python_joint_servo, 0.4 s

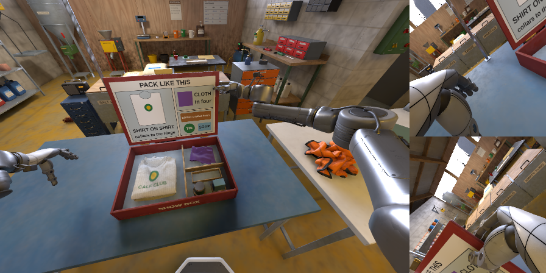R joints 75 49 -85 72 29 22 156, 820 -54 369, -8 100 -2, 98 8 -17, 12, tips 16 37 135, 26 65 136, 7 65 136, -11 43 71. L joints -46 101 12 115 45 -23 60, 480 599 152, 5 1 -100, -99 -11 -5, 104, tips 9 10 133, 25 -113 134, 6 -112 135, -11 -113 131. Torso joints 704. Base. Head 0 42. Camera 139 2 649, 74 0 -67, 0 -100 0
right.servo_j([1.310, 0.848, -1.475, 1.260, 0.500, 0.386, 2.727])
right.gripper.move(0.012)
right.move_thumb(0.016, 0.037, 0.135)
right.move_index(0.026, 0.065, 0.136)
right.move_middle(0.007, 0.065, 0.136)
right.move_ring(-0.011, 0.043, 0.071)
left.servo_j([-0.810, 1.769, 0.207, 2.015, 0.783, -0.393, 1.042])
left.gripper.move(0.104)
left.move_thumb(0.009, 0.010, 0.133)
left.move_index(0.025, -0.113, 0.134)
left.move_middle(0.006, -0.112, 0.135)
left.move_ring(-0.011, -0.113, 0.131)
torso.move(0.704)
base.move(0.000, 0.000, 0.000)
head.move(-0.002, 0.733)

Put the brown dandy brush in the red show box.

right.servo_j([1.223, 0.881, -1.361, 1.346, 0.475, 0.392, 2.613])
right.move_thumb(0.016, 0.036, 0.134)
left.servo_j([-0.812, 1.767, 0.211, 2.017, 0.783, -0.395, 1.040])
left.move_thumb(0.009, 0.011, 0.133)
left.move_index(0.025, -0.113, 0.135)
left.move_middle(0.006, -0.113, 0.135)
